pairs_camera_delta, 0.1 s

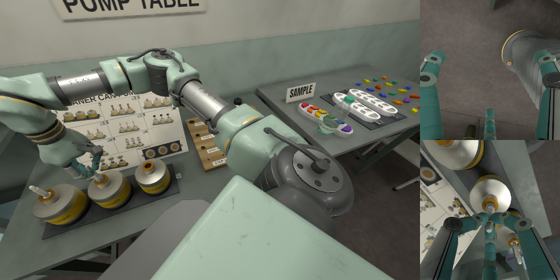R -353 88 453, -3 65 76, -64 57 -51, 7, tips 0 -11 146, 9 5 146, -12 7 146. L -457 398 149, 0 67 74, 35 -69 63, 142, tips 0 82 147, 71 -41 147, -71 -41 147. Base. Head -50 48. Camera 567, 0 -67 -74

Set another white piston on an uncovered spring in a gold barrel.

R: position x=+0 y=+2 z=+2 grip=-7 thumb thumb_x=+0 thumb_y=+7 thumb_z=-4 index index_x=-8 index_y=-4 index_z=-4 middle middle_x=+10 middle_y=-6 middle_z=-5 | L: position x=+0 y=+0 z=+0 | base forward=+0 left=+0 turn_left=+0.0
